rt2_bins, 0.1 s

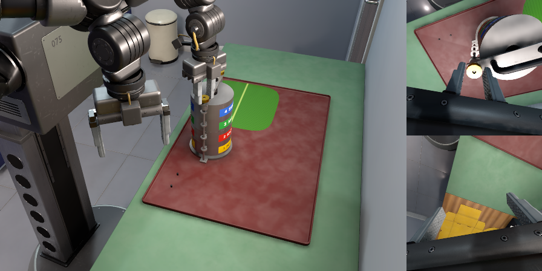R 441 -240 361, 0 0 -100, 76 65 0, 110. L 434 111 246, 0 0 -100, 43 90 0, 32. Base. Camera 789 -718 867, -30 70 -64, 92 40 1

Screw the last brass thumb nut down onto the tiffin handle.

0 128 128 128 128 128 128 0 128 128 128 128 128 128 255 128 128 128
